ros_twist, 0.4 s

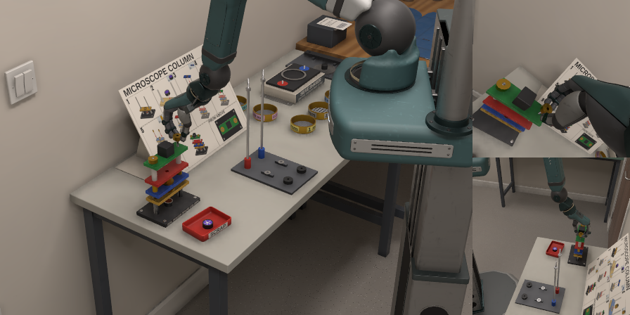R 536 -293 205, 1 -1 -100, 84 -55 2, 16, tips 15 32 124, 24 65 125, 6 62 126. Base. Camera 172 1423 1220, 10 -84 -53, -99 -12 0

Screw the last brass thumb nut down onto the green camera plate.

twist: {linear: {x: -0.001, y: -0.001, z: -0.028}, angular: {x: -0.03, y: -0.02, z: 0.01}}
gripper: {position: 0.002}
thumb: {thumb_x: 0.000, thumb_y: 0.000, thumb_z: 0.000}
index: {index_x: 0.000, index_y: 0.000, index_z: 0.000}
middle: {middle_x: 0.000, middle_y: 0.000, middle_z: 0.000}
cmd_vel: {linear: {x: 0.000, y: 0.000}, angular: {z: 0.000}}
